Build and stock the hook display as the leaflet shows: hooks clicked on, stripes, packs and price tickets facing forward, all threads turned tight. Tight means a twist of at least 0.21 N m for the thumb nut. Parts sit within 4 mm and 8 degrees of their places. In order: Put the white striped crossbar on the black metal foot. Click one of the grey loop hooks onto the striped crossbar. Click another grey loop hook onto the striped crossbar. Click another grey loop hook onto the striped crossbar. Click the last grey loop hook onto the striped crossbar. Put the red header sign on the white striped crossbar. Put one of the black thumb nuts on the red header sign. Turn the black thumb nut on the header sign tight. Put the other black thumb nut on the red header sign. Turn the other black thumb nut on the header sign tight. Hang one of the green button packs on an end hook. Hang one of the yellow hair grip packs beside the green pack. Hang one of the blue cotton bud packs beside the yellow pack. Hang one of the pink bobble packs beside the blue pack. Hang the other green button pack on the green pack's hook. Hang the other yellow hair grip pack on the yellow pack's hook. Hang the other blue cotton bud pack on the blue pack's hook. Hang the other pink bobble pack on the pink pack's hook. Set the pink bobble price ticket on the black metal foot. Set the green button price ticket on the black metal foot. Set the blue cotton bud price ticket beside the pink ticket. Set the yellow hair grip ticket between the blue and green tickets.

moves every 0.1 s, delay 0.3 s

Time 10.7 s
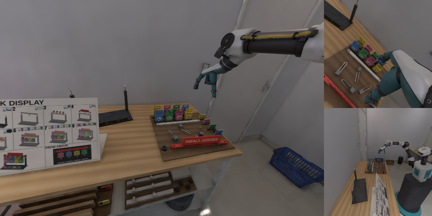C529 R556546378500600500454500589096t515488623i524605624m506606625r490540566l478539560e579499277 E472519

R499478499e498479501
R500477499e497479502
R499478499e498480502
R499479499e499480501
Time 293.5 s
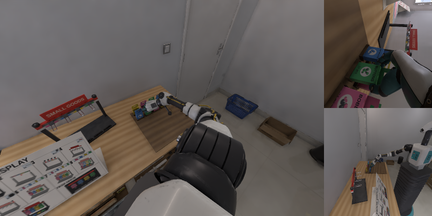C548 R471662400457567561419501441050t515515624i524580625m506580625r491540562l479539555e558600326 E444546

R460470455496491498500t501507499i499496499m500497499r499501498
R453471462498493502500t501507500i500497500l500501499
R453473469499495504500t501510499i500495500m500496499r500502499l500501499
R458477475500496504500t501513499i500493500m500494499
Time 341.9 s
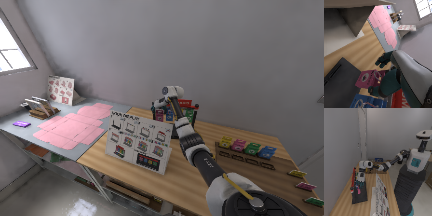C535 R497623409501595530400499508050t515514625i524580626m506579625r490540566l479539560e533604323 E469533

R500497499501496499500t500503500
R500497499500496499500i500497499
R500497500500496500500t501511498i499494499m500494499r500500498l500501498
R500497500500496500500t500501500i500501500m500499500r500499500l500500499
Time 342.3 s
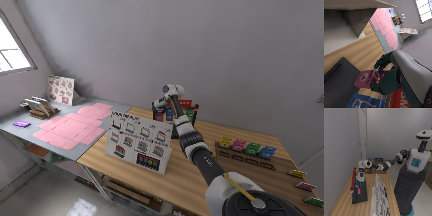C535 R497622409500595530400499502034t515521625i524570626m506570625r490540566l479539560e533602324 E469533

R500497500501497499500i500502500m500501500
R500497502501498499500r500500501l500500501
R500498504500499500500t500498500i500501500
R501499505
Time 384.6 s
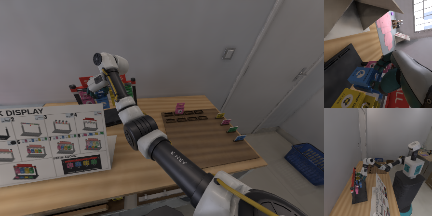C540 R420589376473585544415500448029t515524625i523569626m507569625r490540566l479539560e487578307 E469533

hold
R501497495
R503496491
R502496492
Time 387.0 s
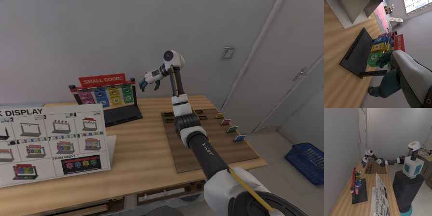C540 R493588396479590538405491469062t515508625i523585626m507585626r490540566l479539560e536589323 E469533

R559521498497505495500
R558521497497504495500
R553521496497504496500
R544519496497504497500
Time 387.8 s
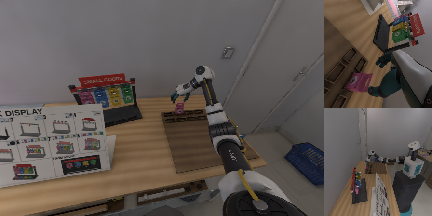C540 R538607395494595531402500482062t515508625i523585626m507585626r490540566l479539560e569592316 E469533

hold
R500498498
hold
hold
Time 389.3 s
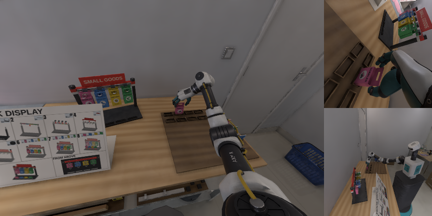C540 R539616397495595530402500482062t515508625i523585626m507585626r490540566l479539560e568595315 E469533

hold
hold
Rt500505500i500497500m500495500
hold
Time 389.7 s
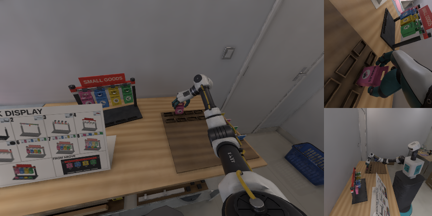C540 R539619398495595530402500482062t515508625i523585626m507585626r490540566l479539560e567595315 E469533

Rt500505500i500497500m500495500
Rt500504500i500496500m500497500
Rt500505499i500498499m500497499
Rt501516498i500493499m499492498r500500497l500500498
Rt501526495i499489498m499487496l501500497
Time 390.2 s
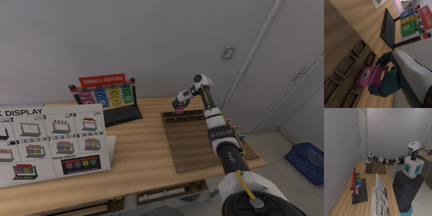C540 R539619398495595530402500482054t515512625i523581626m507581626r490540566l479539560e567595315 E469533

Rt501527495i499488499m499486497r500500497
R500496498t501525495i499488499m500485497r500500497l501501497
R500488498t501521497i500490499m500488498r500500497
R501478497t501517497i500493499m500490498l500500498
R507471489497504500500t501512499i500495500m500492499r500500497l500500498
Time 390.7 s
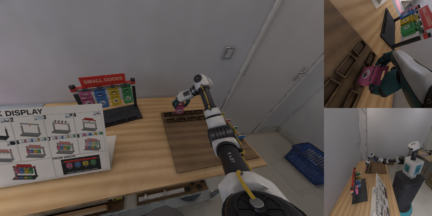C540 R539619398495595530402500482050t515515624i523580625m506580625r490540563l479539557e567595315 E469533

R515469480494509500500t500509499i500497500m500494499l500500498
R523468473492513500500t500507499i500498500m500495499r500501497l500501498
R525468469490514500500t500506500i500498500m500496499
R523470469490514500500t500506500r500502499
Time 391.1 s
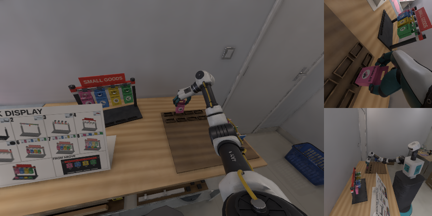C540 R541610395496596527401500486051t515514624i524580625m506580626r490540560l479540554e573592314 E469533

R519472472491514499500t500509500i500497500m500495499
R514476478493513499500t500513499i499495500m500493499
R509481484495510499500t501515498i499494499m500492498r499501499l500501499
R504489491497506500500
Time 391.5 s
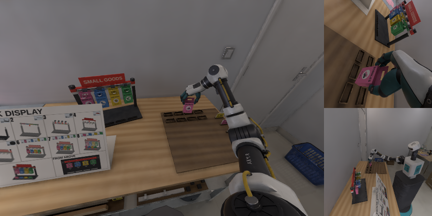C540 R551598383501599515400500506052t515513625i524580626m507580625r490541558l479541553e591583306 E469533

Rt501513498i500495499r499501498
Rt500511499i500496500m500493499l500500499
Rt500510499m500494499
Ri500497500
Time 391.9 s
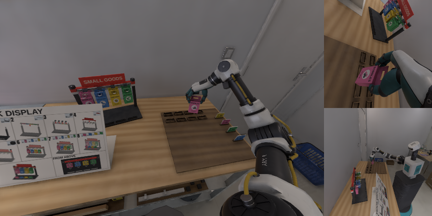C540 R554592377503600509402502519051t515514625i523580625m507579625r490542557l478542552e597577303 E469533

Rt500509499 B500500505
B499499515
R499498498 B498498526
B497497536
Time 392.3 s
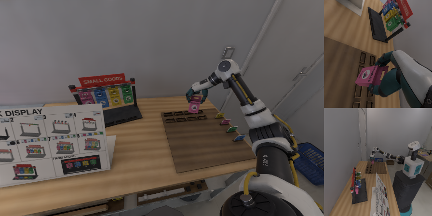C540 R554592377503600508402501519051t516513624i524580625m507580625r489543556l478541551e596577303 E469533

Rt500510499 B497496545
B496496554
B495495561
B495495567
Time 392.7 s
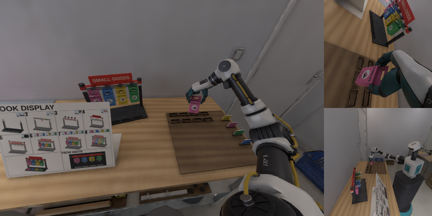C540 R554592377503600508402501519051t515513624i524580625m507579625r489543556l478541551e596577304 E469533

B495494573
B495494576
B495494577
B495494579
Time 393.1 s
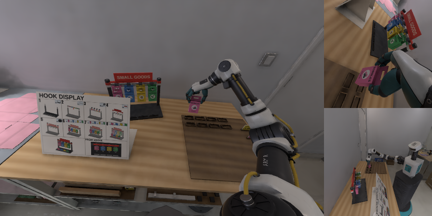C540 R554592377503600508402501518051t515513624i524580625m507579625r489543556l478541551e595577305 E469533

B494494578
B494494575
B495494571
B496494567
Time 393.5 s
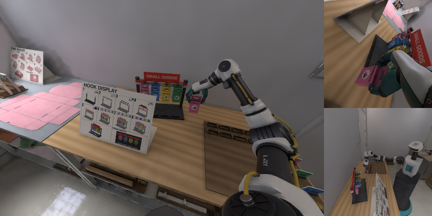C540 R554592377503600508402502518051t515513624i524580625m507579625r489543556l478541551e595577305 E469533

B496495561
B496496551
B497497543
B497497535
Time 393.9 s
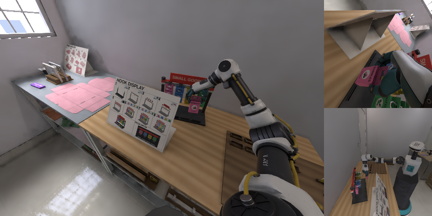C540 R554592377503600508402502518051t515513624i524580625m507579625r489543556l478541551e595577304 E469533

B498498524
B499499513
R500498499
hold
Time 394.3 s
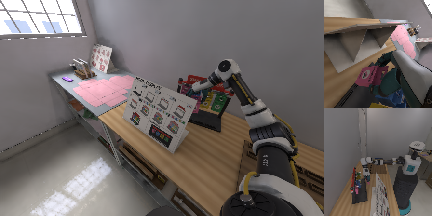C540 R554592377503600508402502518051t515513624i524580625m507580625r489543556l478541551e597577303 E469533

hold
hold
R493498505503504499500
R485497513506508498500
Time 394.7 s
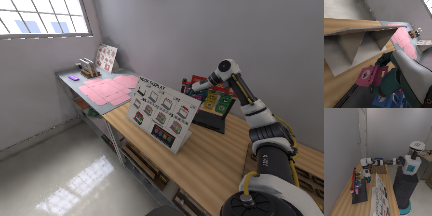C540 R554592377503600508402502518051t515513624i524580625m507579625r489543556l478541551e597577303 E469533

R477497519509511498500
R475497523511513497500
R481499524511513497500
R489502524509511498500
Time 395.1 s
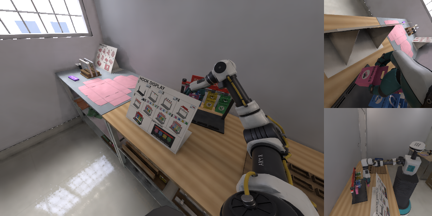C540 R549591383506599515404502528051t515513624i524580625m507579625r489543556l478541551e591583306 E469533

R498504520506507498500
R503505515504504499500
R503502507
hold
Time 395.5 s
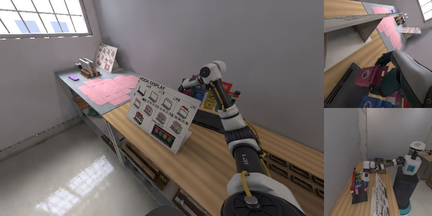C540 R545593393513596525410501543051t515513624i524580625m507580625r489543556l478541551e580591311 E469533

R499498498500500499500
hold
R499498499
R500498500
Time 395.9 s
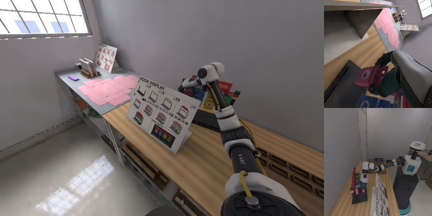C540 R545594396514595527410500544051t515513624i524580625m507579625r489543556l478541551e578592311 E469533

R502497504501499501500
R503496509502499501500
R504497511502499501500
R504500509
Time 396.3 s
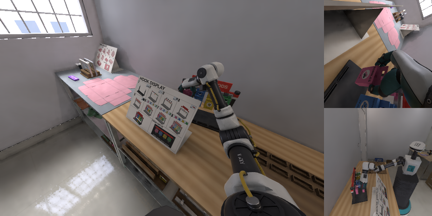C540 R546594397513595527410500544051t515513624i524580625m507580625r489543556l478541551e578592312 E469533

R503500505500500500500
Rt501510499i499496500
hold
hold
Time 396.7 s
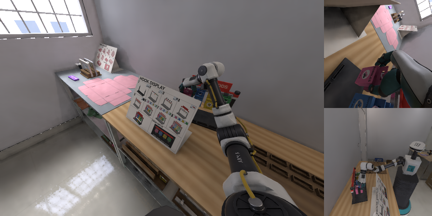C540 R547594401512595528410499543051t515513624i524580625m507579625r489543556l478541551e575591314 E469533

hold
Rt500508499i500497499m500495499
R500499498t500503500i500499500m500498500
Rt500499500i500501500m500501500
R500499498t500497500i500503500m500503500
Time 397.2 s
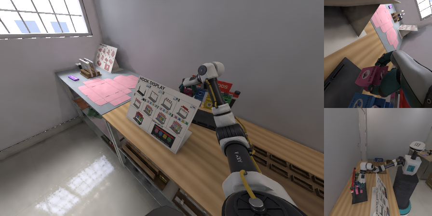C540 R547594401512595528410499543051t516513624i523580626m507579625r489543556l478541551e574591314 E469533

R499497498t500496500i500504500m500504500
R499495498
R499491497t500498500m500503500r500499502l500499501
R498488495r501497503l501497503
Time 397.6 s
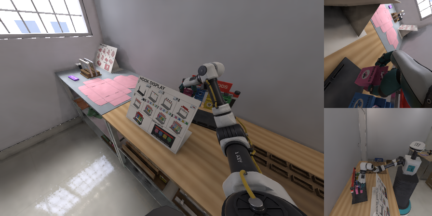C540 R548594401512595528410499543056t516511624i523582625m507582626r489543556l478541551e575591314 E469533

R496486489t499500500r500498506l501498505
R495487484r500499504l501499503
R496491488l501500502
Rm499500500r500500502l500500502
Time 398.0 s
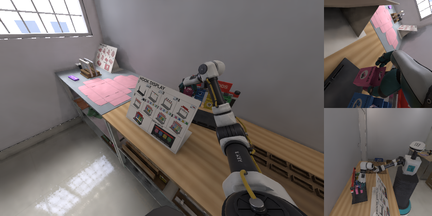C540 R547591400512595528410499543061t516508624i523584626m507585626r490541558l478539553e575590314 E469533

hold
Rr500500502l500500502
R500498498r500500502l501500502
Rr500500502
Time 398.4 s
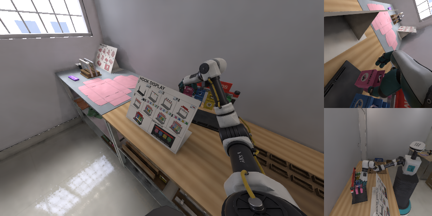C540 R546589397512595528410499543061t515508624i523584626m506585626r490540562l478539556e577590313 E469533

R500498498500499500500t500512500i500489500m500488500r500500503l500500502
R500497499500498500500r500500502l500500501
R500497500500496500500t500511500i500489500m500488500
R500497500500496500500i500494500
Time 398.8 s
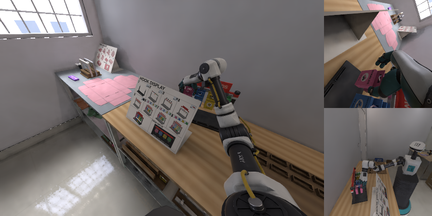C540 R546589396512595528410499543061t515509624i523584626m506585626r490540565l479539559e577590313 E469533

R500497499500496500500t500503500i500495500m500496500
R500497499500496499500t500503500
R501497499500496499500t500502499m500498499
R500497499500497500500t501510498i500495499m500494498r500500498l500500499
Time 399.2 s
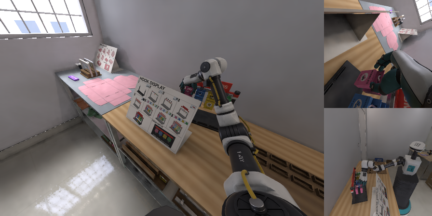C540 R546588397511595529408499539036t515521625i523572626m506572626r490540566l479539559e576589314 E469533

R501497499500496500500t500502500i501500500m501500500r500499500l501500500
R501497500500496500500i500501500m500501501r500500501
R501498501500497500500m500503501r500500501l500500501
R502498503
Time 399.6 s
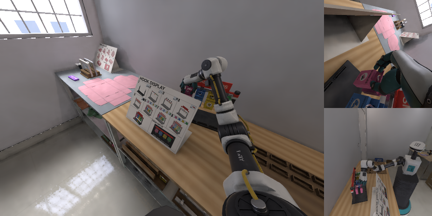C540 R546588397510595529406499533025t516526623i523567625m506567624r490540565l478539559e575588315 E469533

R503498505
R502498505
R502499504
R502498503
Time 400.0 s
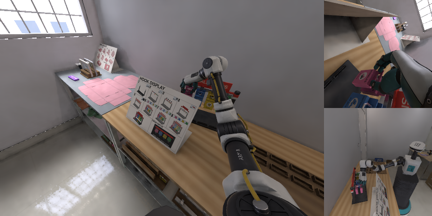C540 R547588399509595529405500530029t515525624i523569625m506569625r490540566l478539560e573587316 E469533

R502498503
R502498503
R502499502
R501499501
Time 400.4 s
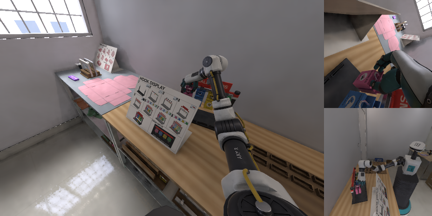C540 R548588401509595529405499530029t515525624i523569625m506570625r490540566l478539560e571586318 E469533

R499497498
R497495494
R497495492
R498496494
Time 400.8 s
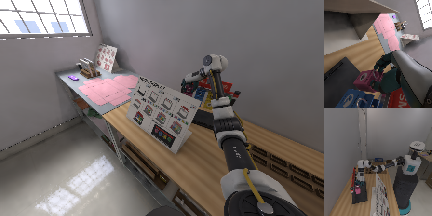C540 R549588402509595529405500530029t515525624i523569625m506570625r490540566l478539560e570586318 E469533

hold
hold
R497489494t500506500i500495500m500495500
R496479489
